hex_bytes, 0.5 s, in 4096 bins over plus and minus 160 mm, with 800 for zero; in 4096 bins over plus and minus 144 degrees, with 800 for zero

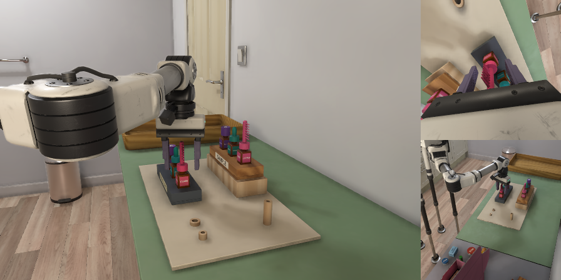R -70 262 721, 0 100 0, -100 0 2, 61. Base. Camera 355, 0 27 96, 100 0 0

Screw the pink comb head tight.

800800800801800753CD5800800800
